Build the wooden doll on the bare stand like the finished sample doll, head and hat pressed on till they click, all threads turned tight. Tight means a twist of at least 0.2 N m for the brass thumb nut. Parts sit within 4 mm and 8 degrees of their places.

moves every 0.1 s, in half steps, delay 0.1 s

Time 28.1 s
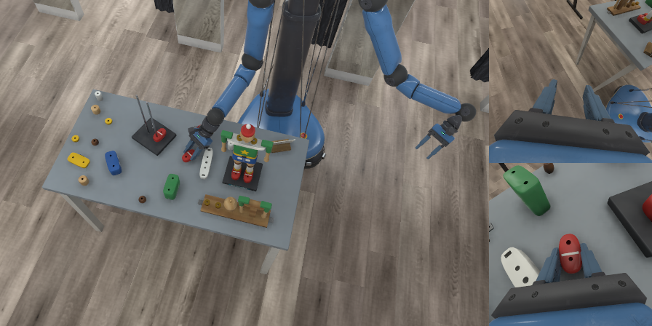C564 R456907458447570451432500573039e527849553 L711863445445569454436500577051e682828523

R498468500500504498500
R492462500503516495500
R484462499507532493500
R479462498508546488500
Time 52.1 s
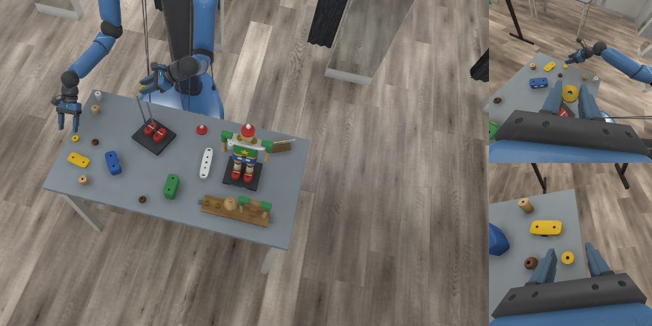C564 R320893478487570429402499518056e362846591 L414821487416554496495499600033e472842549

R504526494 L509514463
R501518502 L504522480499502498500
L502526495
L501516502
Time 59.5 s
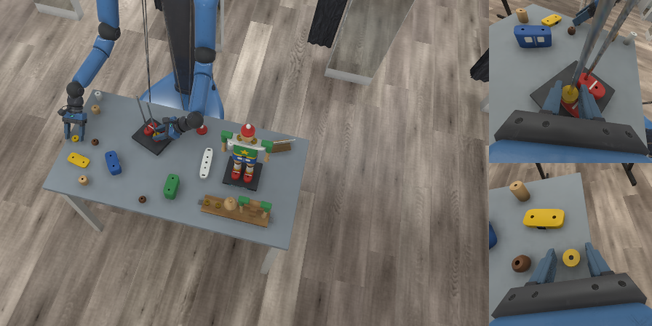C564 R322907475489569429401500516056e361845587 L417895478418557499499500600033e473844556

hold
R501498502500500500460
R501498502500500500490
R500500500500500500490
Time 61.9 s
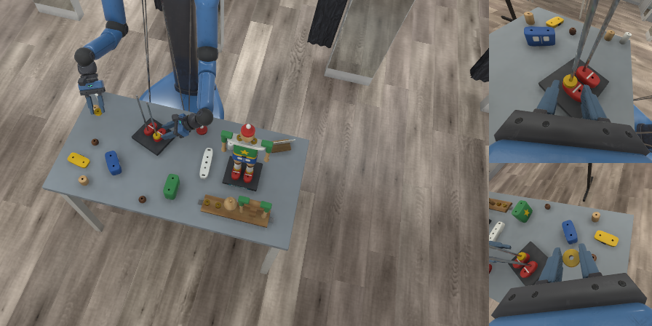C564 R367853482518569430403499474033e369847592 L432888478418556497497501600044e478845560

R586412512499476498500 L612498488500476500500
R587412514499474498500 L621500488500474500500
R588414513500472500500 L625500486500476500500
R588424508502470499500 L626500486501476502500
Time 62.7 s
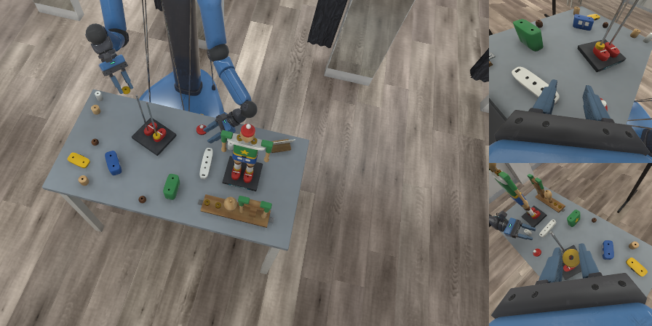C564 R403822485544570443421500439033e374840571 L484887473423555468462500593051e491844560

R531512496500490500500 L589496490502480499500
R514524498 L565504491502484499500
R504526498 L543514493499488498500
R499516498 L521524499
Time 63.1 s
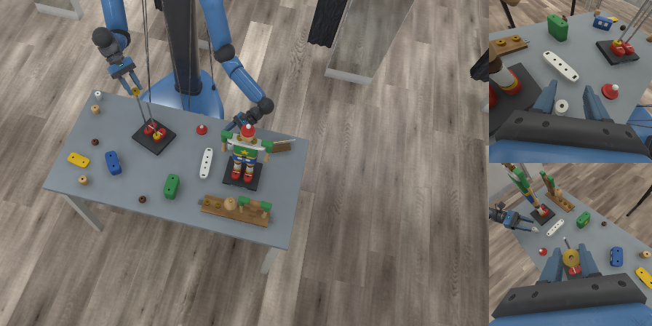C564 R409825485547570446424500434033e375841573 L502888471428555458450500587051e496843558

R498506501 L507526501
L502518499
hold
R500498500
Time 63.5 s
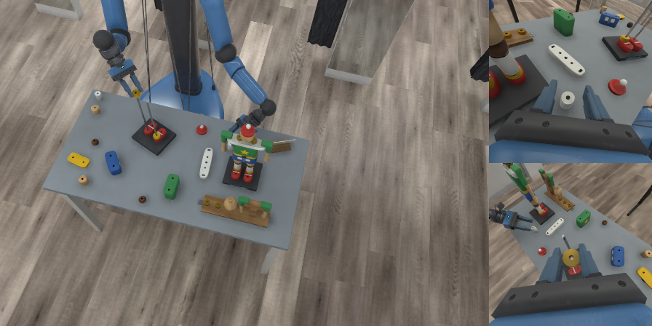C564 R409826485547570446424500435033e375841574 L504892471429556457448500586051e497842557

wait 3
R500500500
hold
R500504500
R500508500501500497500
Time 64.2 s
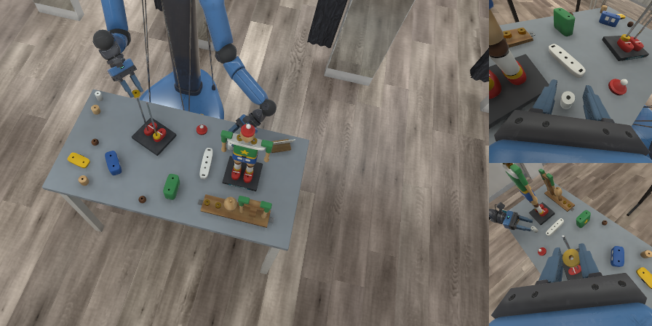C564 R409826484547570446424500435033e375841573 L503892471429556457449500586051e497842557

R500508500
R500508500500500500500
R501510502
R501510502
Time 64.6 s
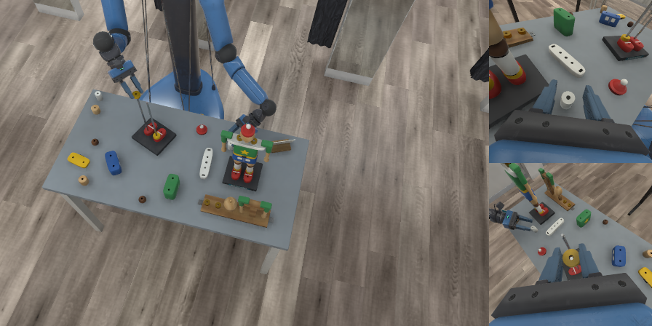C564 R409829484547569446424501435033e375842575 L503892471429556457449500586051e497842557

R500510500
R500510500
R500510500
R500510500
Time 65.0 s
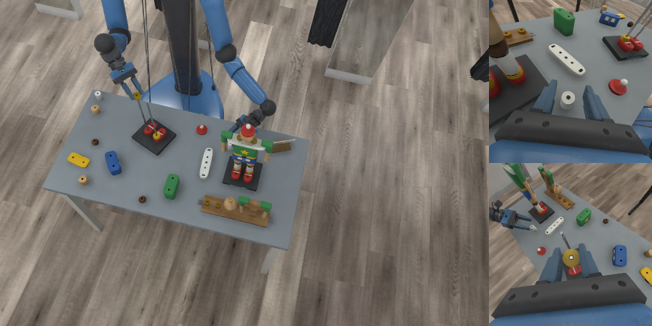C564 R409831484547569446424501435033e375842576 L503892471429556457449500586051e497842558

hold
R500502500
hold
hold
hold
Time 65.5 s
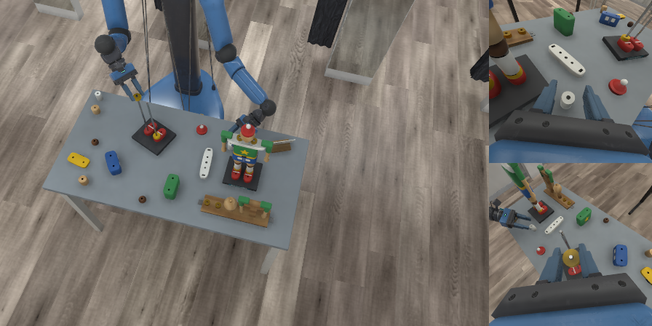C564 R409832484547570446424501435033e375843577 L503892471429556457449500586051e497842557

R498516501
R501536502
R501556502
R500570500
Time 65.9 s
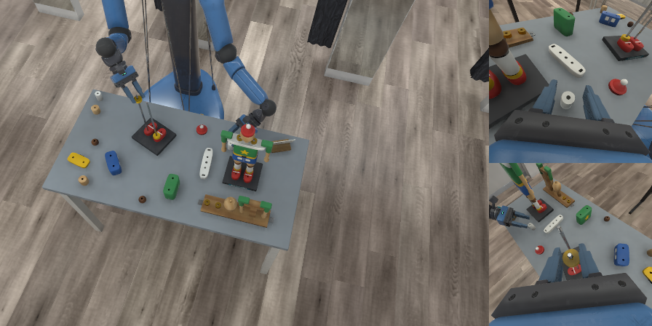C564 R409839484547570446424501435033e375844581 L503892471429556457449500586051e497842557

R500584500
R500594500
R501602502
R499604503
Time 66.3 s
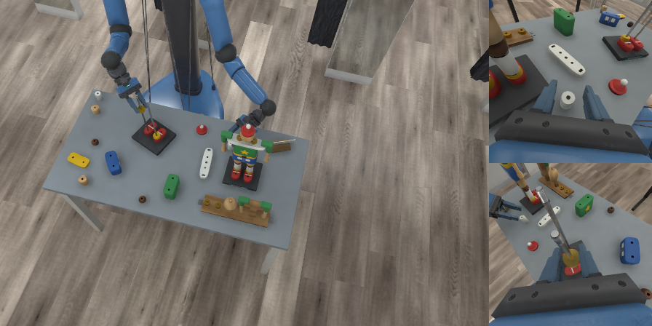C564 R409860484547570446424501434033e374847591 L503892471429556457449500586051e497842557

R499604503
R500600500
R500592500
R501582502
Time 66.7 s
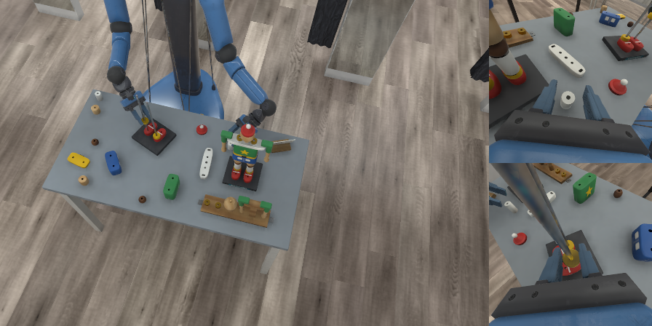C564 R409882484548569446425501434033e373848595 L503892471429556457449500586051e497842558

R499568503
R500552500
R500536500
R500522500
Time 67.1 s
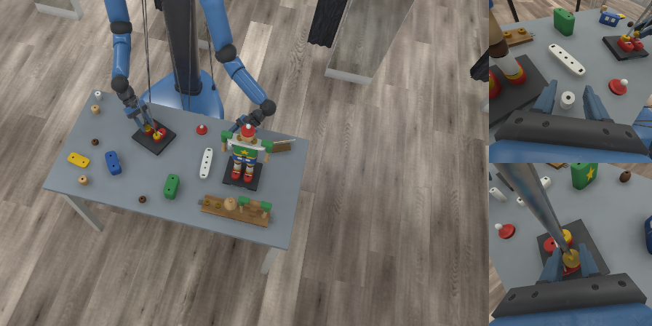C564 R409894484547569446424501435033e373848595 L503892471429556457449500586051e497842558

hold
R500500500
hold
hold
L498516501
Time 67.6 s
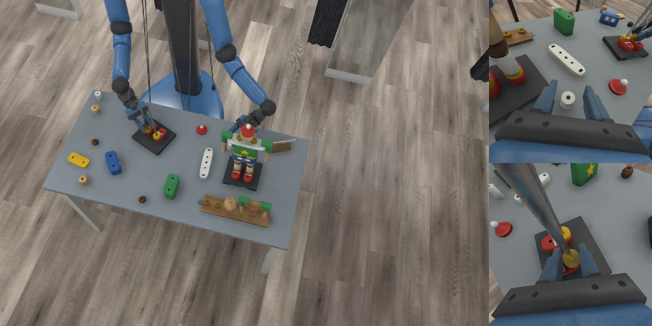C564 R409896484547569446424501435033e373848595 L503892471429556457449500586051e497842558

L498534501
L500538500
L500534500
L500526500
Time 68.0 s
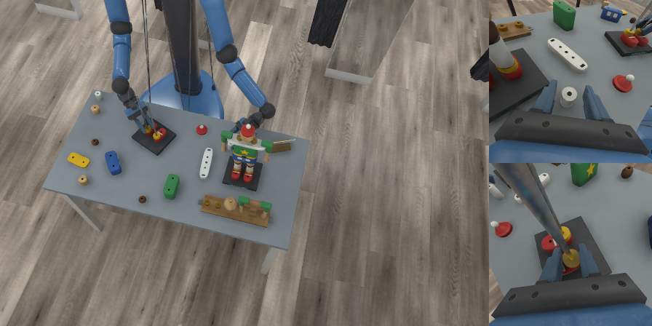C564 R409896484547569446424501435033e373848595 L503900471429556457449500586051e498841556

L500518500
hold
L500502500
L500500500502500499460
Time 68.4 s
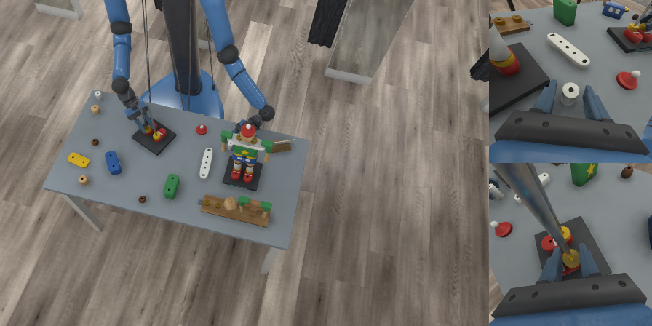C564 R409896484547569446424501435033e373848595 L503902471429556457449500586051e499841555

L500500500503500501460
L500500500500500500460
hold
L501498502500500500460
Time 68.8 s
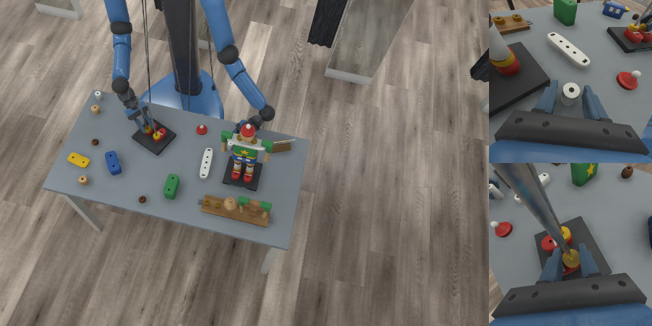C564 R409896484547569446424501435033e373848595 L503902471429556457449500586033e499841555

L501498502500500500467
hold
hold
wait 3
R500500500500500500510 L498484501
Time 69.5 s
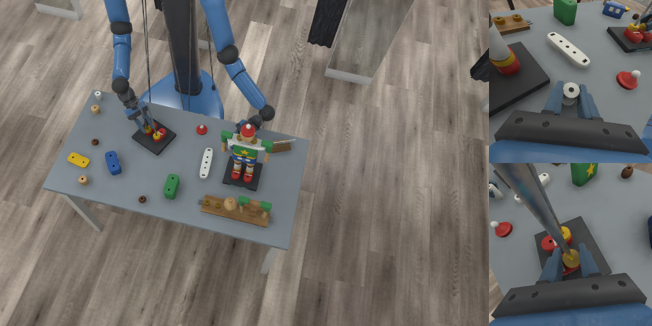C564 R409896484547569446424501435033e373848595 L503902471429556457449500586029e499841555

L496466500
L484448499
L467436500
L443428501
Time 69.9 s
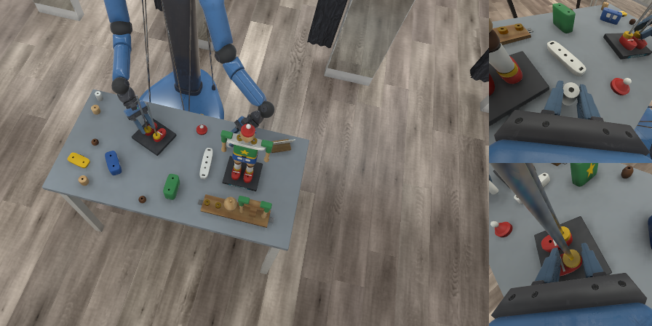C564 R409896484547570446424501435043e373848595 L500892471429556457448500586029e495843559

L422420500
L410416501
R497498504 L406412503499502503500
R490492511 L407412505
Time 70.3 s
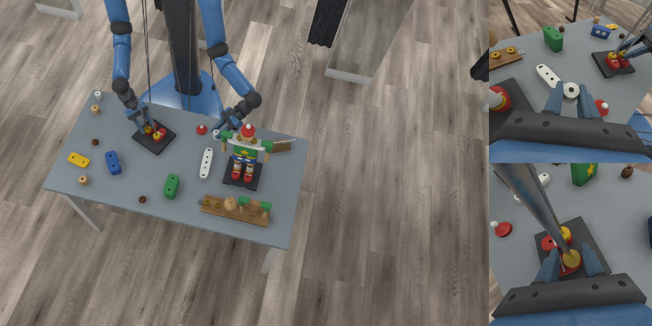C564 R409896485547570446424501435043e373848596 L481874471429557457449500586029e485847566

R482484522 L408410507
R475476530 L408410507
R465472539500500500508 L410408506
R453474545497498499500 L410410508
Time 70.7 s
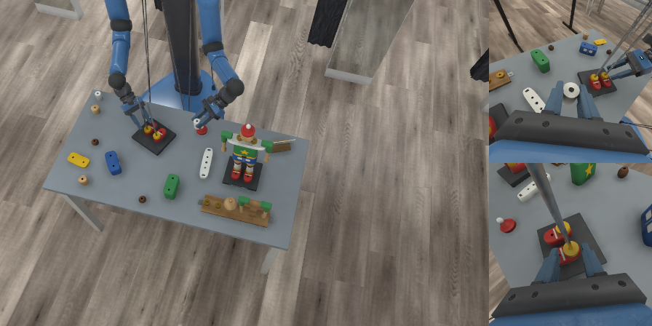C564 R404891491547570446424501435043e372848603 L461854472429556458449500586029e481847569

R440480551 L410410508
R423488557496496497500 L410408508
R407496560496494497500 L413408509
R400500564496492495500 L417410507
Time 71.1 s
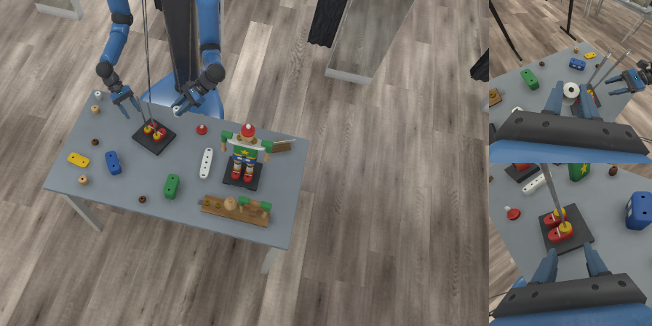C564 R390888502550568445426500433051e372849612 L444836474429556458449500586029e479847567

R400500564496490495500 L423416506
R403500565496490495500 L436428506
R404500564496488495500 L451442504
R406500568496486495500 L461464503
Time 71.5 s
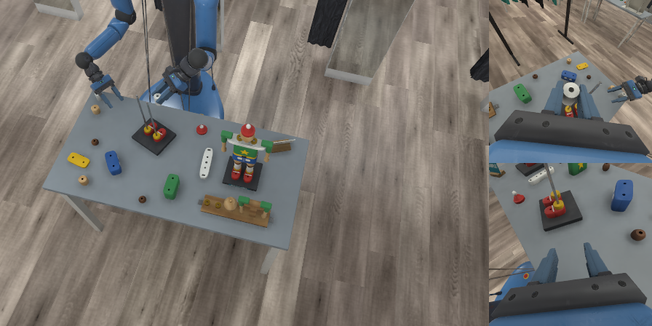C564 R368888516556563447431500428051e375848617 L428819475429556458449500586029e475844557

R408496567495488494500 L472486502
R419494562495492494500 L485508501
R432496553497496493500 L496522500
R450504540497498495500 L500518500
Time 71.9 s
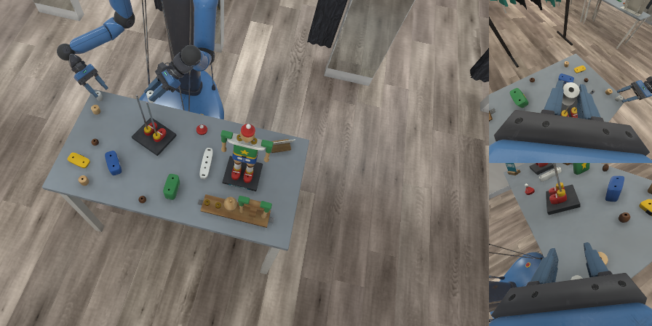C564 R348887531563557448437500423051e373849611 L423818476429556458449500586029e472844555

R467516527498498496500
R482526513
R493528503
R498518501
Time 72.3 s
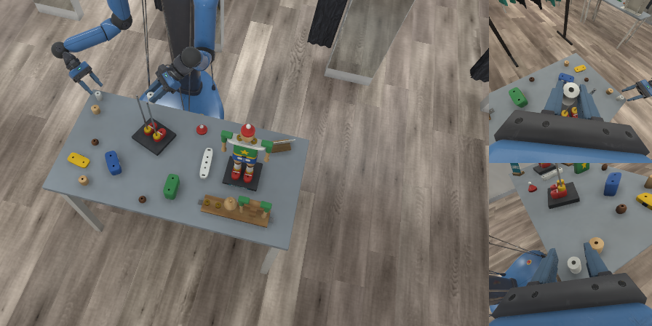C564 R343890535565555448437500422051e371849610 L423819476429556458449500586029e472844555

R500506500
hold
hold
L485500505
L470500508
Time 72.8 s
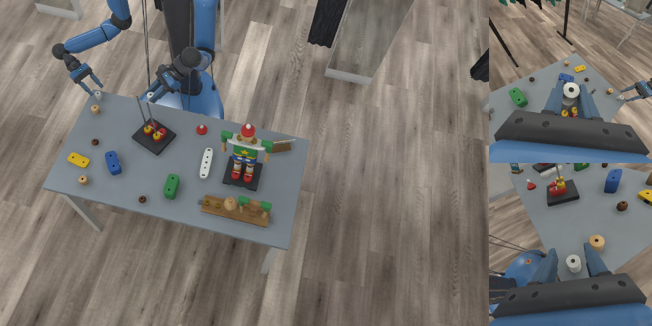C564 R343892535565556448437500422051e371849609 L423819476429556458449500586029e472844556

L470502508
L477504507
L488510503
L498512501
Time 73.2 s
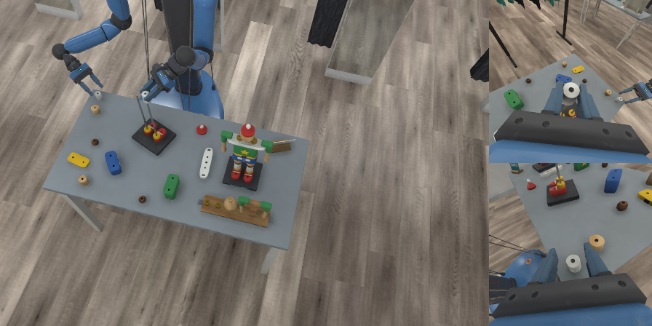C564 R343892535565556448437500422051e371849610 L417820477429556458449500586029e471844557

hold
hold
hold
L498500501
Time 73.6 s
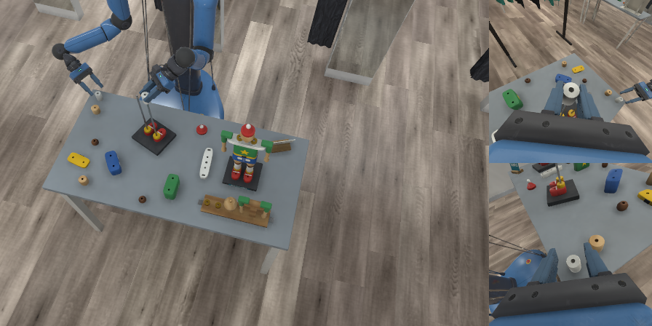C564 R343892535565556448437500422051e371849610 L417822477429556458449500586029e471845558

L498500501502500499500
L499502503
L500506500
L500508500
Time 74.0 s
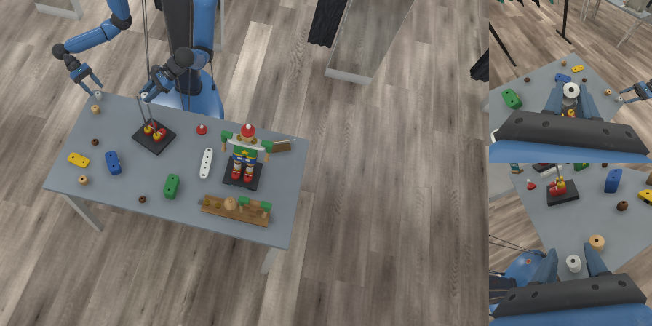C564 R343892535565556448437500422051e371849610 L417822477429556458449499586029e471845558

L500510500
L501510502
L501510502
L500510500
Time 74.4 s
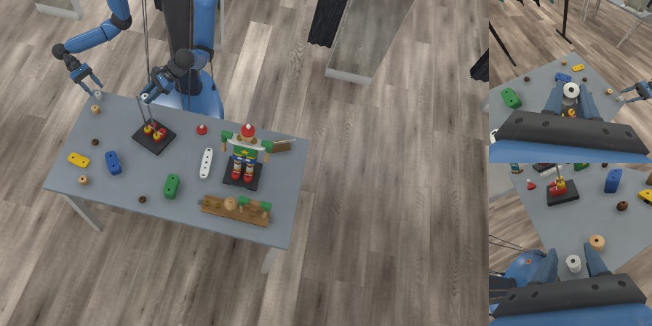C564 R343892535565556448437500422051e371849609 L417825477429556458449500586029e471845560

L500510500
L500508500
L500508500
L501510502
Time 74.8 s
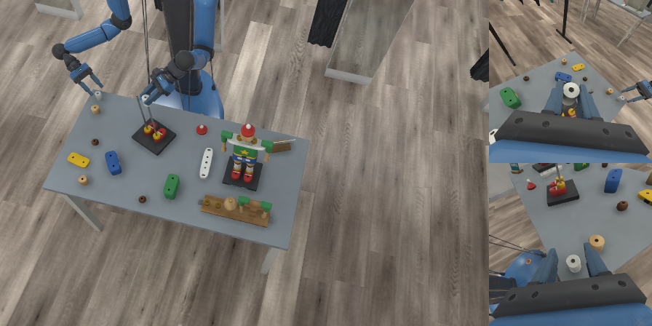C564 R343892535565556448437500422051e371849610 L417826477429556458449499586029e471846561

hold
L500500500
hold
hold
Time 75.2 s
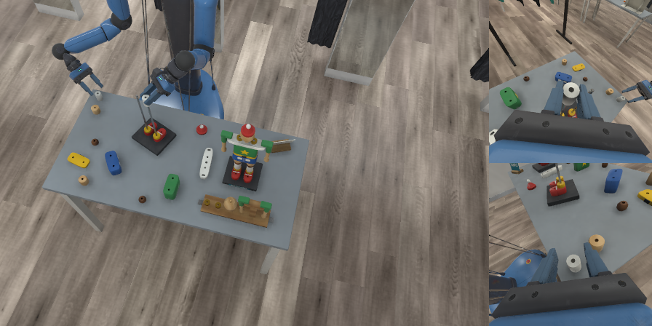C564 R343892535565556448437500422051e371849610 L417826477429556458449499586029e471846561

hold
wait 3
L503498501
L503496501
hold
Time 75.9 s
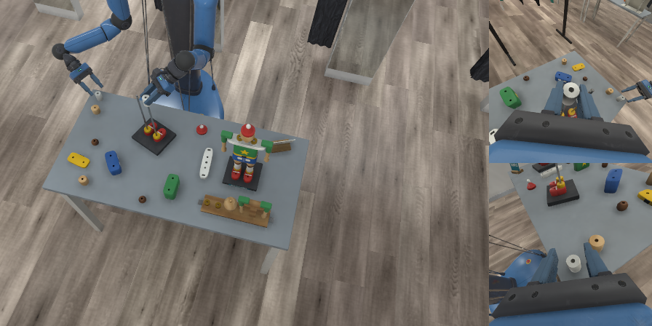C564 R343892535565556448437500422051e371849610 L417826477429556458449499586029e471846561

hold
L500500500
L500504500
L500506500
L500508500
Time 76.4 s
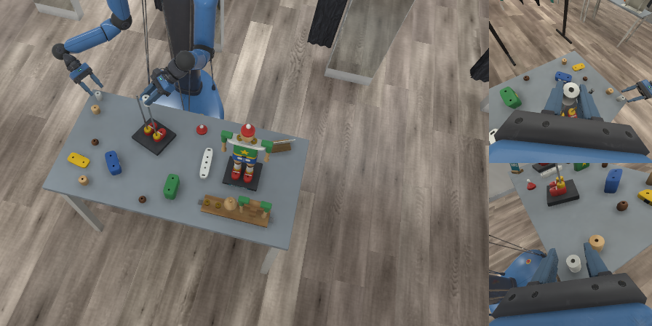C564 R343892535565556448437500422051e371849609 L417826477429556458449499586029e471846561

hold
L500500500500500500500
L500500500501500497500
hold
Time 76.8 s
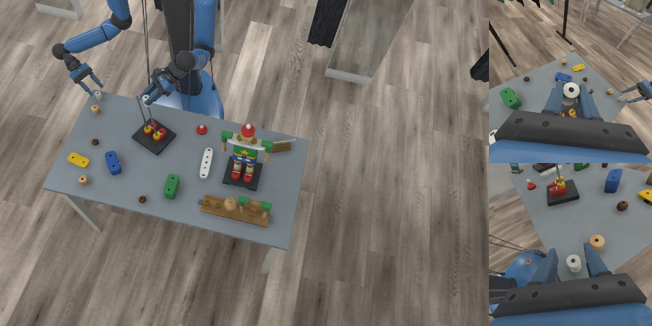C564 R343892535565556448437500422051e371849610 L417826477429556458449500586029e471846561

hold
L500500500
hold
hold
L500498500
